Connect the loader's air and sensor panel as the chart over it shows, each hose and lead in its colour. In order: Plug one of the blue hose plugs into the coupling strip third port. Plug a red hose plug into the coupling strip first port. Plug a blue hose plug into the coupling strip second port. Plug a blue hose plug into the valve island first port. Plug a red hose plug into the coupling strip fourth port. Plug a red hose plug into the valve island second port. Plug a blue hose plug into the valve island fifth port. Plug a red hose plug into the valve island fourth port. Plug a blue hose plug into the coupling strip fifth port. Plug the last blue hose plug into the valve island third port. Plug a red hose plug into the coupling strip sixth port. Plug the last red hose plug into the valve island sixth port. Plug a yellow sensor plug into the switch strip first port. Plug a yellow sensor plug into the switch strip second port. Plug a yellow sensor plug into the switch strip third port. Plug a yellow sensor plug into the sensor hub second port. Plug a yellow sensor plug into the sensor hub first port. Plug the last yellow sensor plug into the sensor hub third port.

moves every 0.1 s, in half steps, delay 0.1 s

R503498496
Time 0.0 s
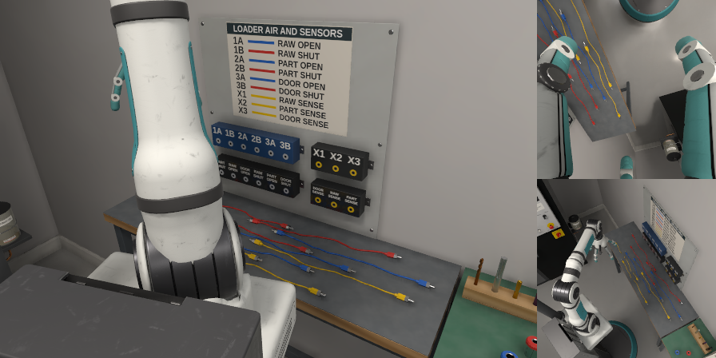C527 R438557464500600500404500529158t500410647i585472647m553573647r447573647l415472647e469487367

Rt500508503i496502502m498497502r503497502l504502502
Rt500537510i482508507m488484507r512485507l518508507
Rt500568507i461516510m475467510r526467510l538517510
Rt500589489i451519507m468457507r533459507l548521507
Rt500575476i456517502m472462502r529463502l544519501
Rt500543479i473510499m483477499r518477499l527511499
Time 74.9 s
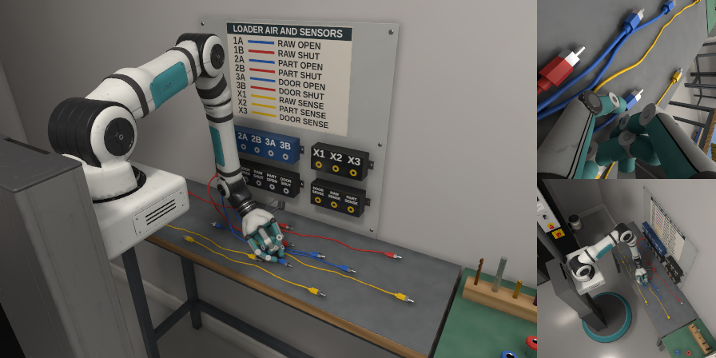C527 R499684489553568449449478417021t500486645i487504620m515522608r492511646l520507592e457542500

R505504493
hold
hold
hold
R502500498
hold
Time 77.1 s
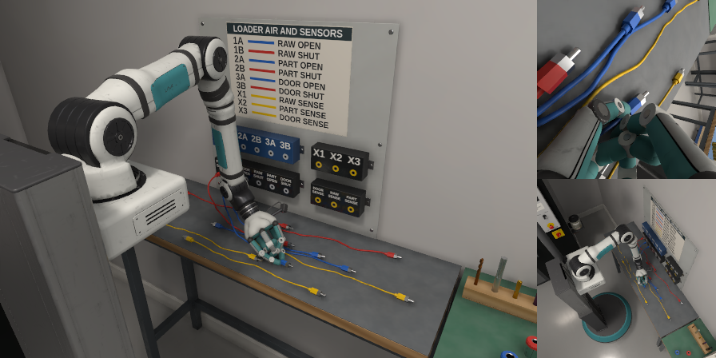C527 R500685488552568449449477417014t500493646i487504620m515522608r494510649l520507592e458543500

hold
hold
R500492498
R496480499502498500500
R482468501502492500500
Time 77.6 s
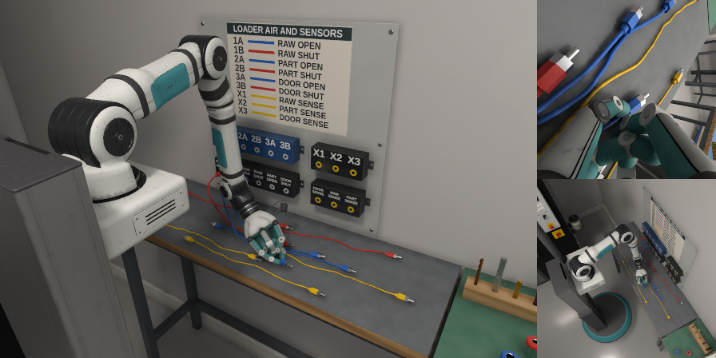C527 R499682489553569450450478416014t500493646i487504620m515522608r493508649l520507592e457541500

R465458505502484502500
R442456510503476505500
R425458513503470507500
R419460514503466507500
R419462516505464507500
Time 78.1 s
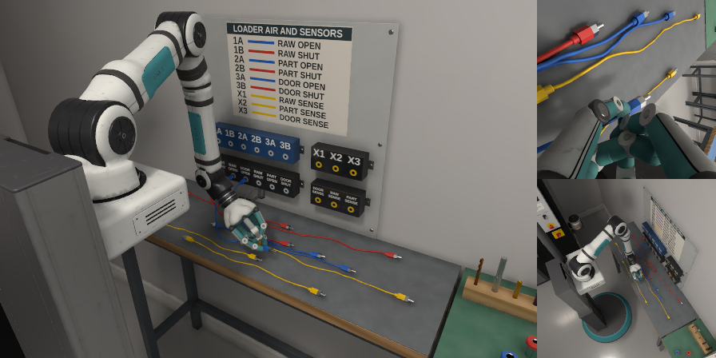C527 R483672493560572465472478406014t500493646i487504620m515522608r492508649l520507592e442526501

R417462516505464509500
R417460514503464508500
R421460517501464508500
R424460521501464508500
R433452531501464506500
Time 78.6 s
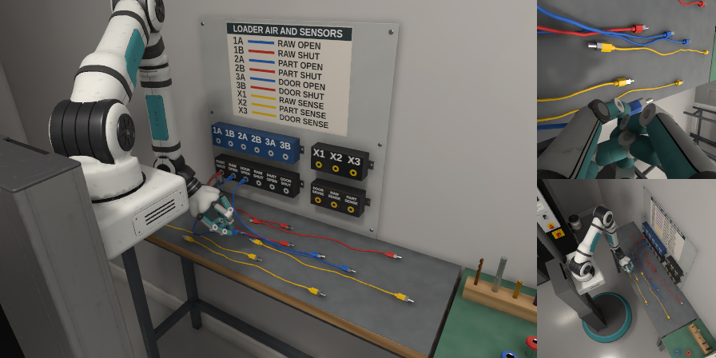C527 R461661499563577490509480402014t500494645i487504620m515522608r491508649l520507592e421512497

R443444542501464506500
R454438554501464506500
R461434561499464504500
R464432564499464504500
R466430566499464504500
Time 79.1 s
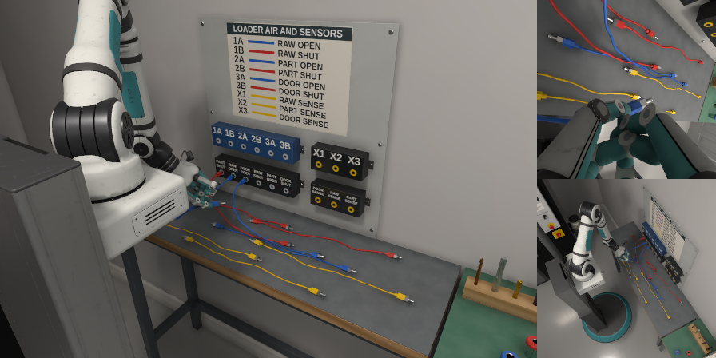C527 R447644515559580511543481412013t500494645i487504620m515522608r491508649l520507592e413495483

R466430566499464504500
R464432565499462504500
R466432566499462504500
R470436568500464502500
R477450575500464500500
